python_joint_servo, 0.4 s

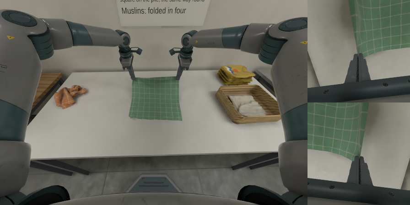R joints 105 24 -117 73 -73 68 -46, 761 -173 125, 12 5 -99, 99 -1 12, 2. L joints 107 20 -121 71 113 -65 -48, 763 146 126, 11 -7 -99, -99 1 -11, 2. Torso joints 655. Base. Head 0 49. Camera 136 0 577, 66 0 -76, 0 -100 0
right.servo_j([1.837, 0.420, -2.042, 1.272, -1.269, 1.185, -0.803])
right.gripper.move(0.002)
left.servo_j([1.870, 0.354, -2.120, 1.238, 1.972, -1.134, -0.838])
left.gripper.move(0.002)
torso.move(0.655)
base.move(0.000, 0.000, 0.000)
head.move(-0.001, 0.850)

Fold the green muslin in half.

right.servo_j([1.801, 0.386, -2.039, 1.181, -1.280, 1.174, -0.848])
right.gripper.move(0.000)
left.servo_j([1.839, 0.320, -2.134, 1.152, 1.979, -1.112, -0.878])
left.gripper.move(0.000)
torso.move(0.653)
head.move(-0.001, 0.848)
